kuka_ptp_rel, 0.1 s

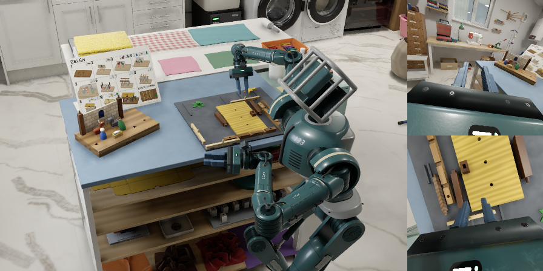R joints 54 121 -68 75 -54 104 -138, 132 -637 95, -4 42 -91, 100 9 0, 28. L joints 84 28 -90 137 -6 -94 -92, 454 12 187, 97 -26 1, -26 -97 -1, 30. Torso joints 314. Base. Camera 754 1390 1225, -17 -82 -55, -98 20 0

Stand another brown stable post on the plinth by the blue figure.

R: PTP_REL {A1 0.01, A2 -0.05, A3 -0.05, A4 -0.10, A5 0.00, A6 0.01, A7 -0.08}
L: PTP_REL {A1 0.01, A2 -0.09, A3 0.00, A4 -0.03, A5 0.01, A6 -0.06, A7 -0.03}
SET_base({forward -14.1, left -2.0, turn_left 0.05})
